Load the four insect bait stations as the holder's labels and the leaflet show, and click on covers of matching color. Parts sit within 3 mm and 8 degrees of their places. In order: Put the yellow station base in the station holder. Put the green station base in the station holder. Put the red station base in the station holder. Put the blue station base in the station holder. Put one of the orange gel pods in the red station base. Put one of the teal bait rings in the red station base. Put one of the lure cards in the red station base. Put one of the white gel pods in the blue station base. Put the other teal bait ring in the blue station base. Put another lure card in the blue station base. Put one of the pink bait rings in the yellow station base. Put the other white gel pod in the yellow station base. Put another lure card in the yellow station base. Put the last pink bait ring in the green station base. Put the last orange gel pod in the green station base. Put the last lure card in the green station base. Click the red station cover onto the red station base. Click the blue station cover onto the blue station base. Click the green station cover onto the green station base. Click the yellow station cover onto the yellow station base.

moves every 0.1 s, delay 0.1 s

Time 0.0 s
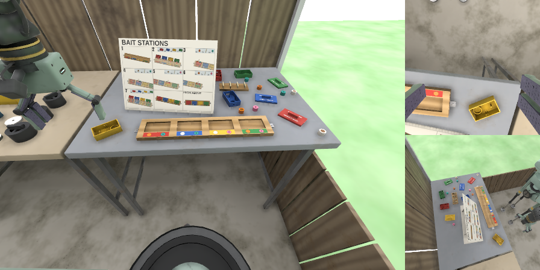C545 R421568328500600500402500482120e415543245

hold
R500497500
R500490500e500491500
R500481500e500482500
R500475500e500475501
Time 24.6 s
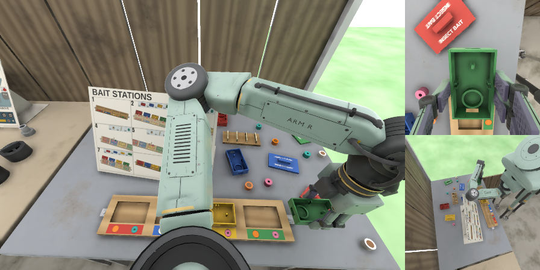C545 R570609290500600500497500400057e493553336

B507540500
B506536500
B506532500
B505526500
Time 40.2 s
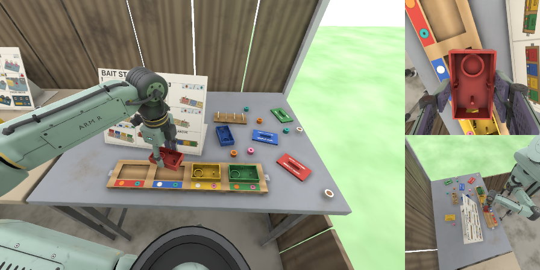C545 R469609333500600500536500593057e411557265

R433508495500481500500e495511460
R445516495500484501500e497511471
R458523497500488502500e498510480
R477524498500493501500
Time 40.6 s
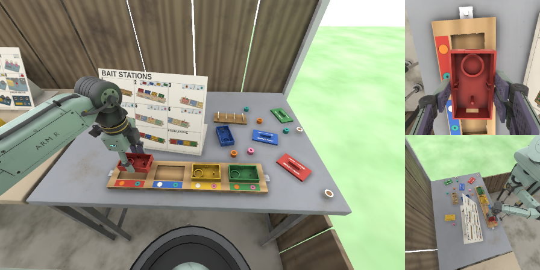C545 R441614331501600500508500600057e408562248

R490521500
R499512500500499501500
hold
hold
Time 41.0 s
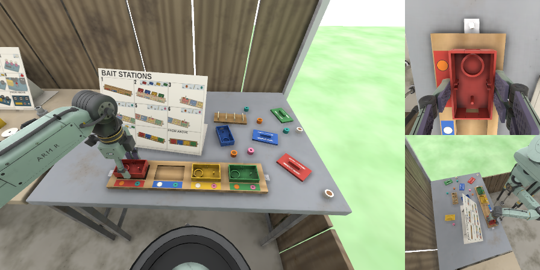C545 R437621331500600500503500600057e408565245

hold
R500500501
hold
R502501499
R503501498
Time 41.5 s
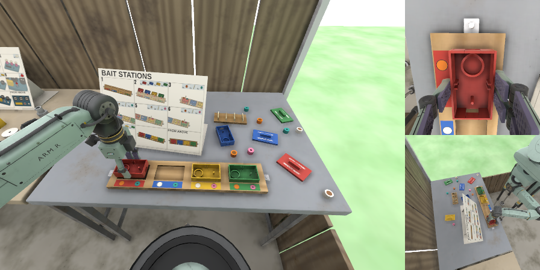C545 R437621331500600500503500600057e408565246

R502503499
R501505500
R500506500
R500506500
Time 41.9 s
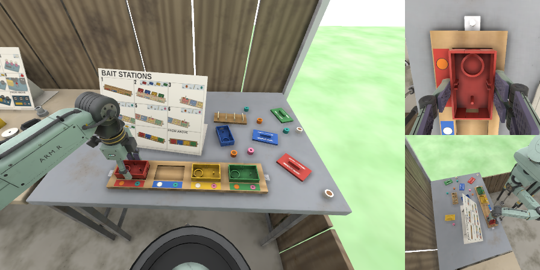C545 R438622330500600500503500600057e407566246

R500505500
hold
R500501500500500500511
hold
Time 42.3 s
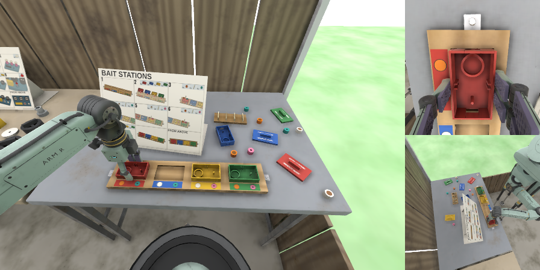C545 R438624330500600500503500600057e407567246

hold
hold
hold
hold
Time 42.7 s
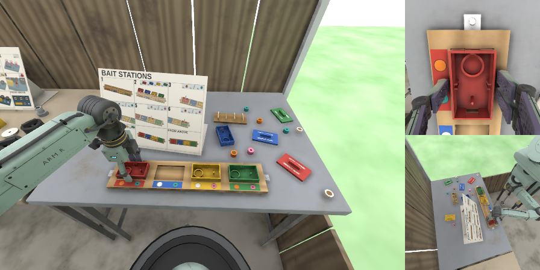C545 R438624330500600500503500600069e407567246

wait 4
R499500500
hold
hold
hold
R500487500
